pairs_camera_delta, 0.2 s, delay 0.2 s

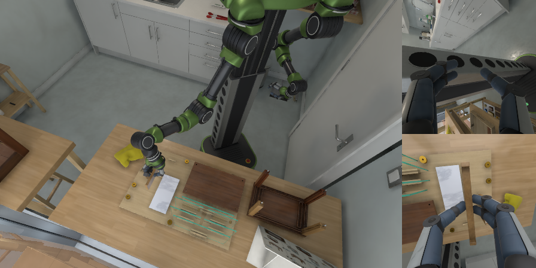R -235 193 1025, -27 61 75, -91 -42 1, 6, tips 0 -11 144, 12 11 146, -12 11 147. L 489 -305 1456, -51 -34 79, 40 72 57, 41, tips 0 30 146, 12 -29 146, -12 -29 147. Base. Camera 2038, 6 -55 -83

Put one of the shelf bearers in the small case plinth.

R: position x=+125 y=+41 z=-79 rotation rx=+1.4 ry=+0.2 rz=+2.9 grip=-6 thumb thumb_x=+0 thumb_y=+26 thumb_z=-14 index index_x=+0 index_y=-21 index_z=-10 middle middle_x=+0 middle_y=-23 middle_z=-11 | L: position x=+0 y=+0 z=+0 rotation rx=-0.1 ry=+0.0 rz=+0.0 grip=-1 thumb thumb_x=+0 thumb_y=+0 thumb_z=+0 index index_x=+0 index_y=+0 index_z=+0 middle middle_x=+0 middle_y=+0 middle_z=+0 | base forward=+0 left=+0 turn_left=+0.0
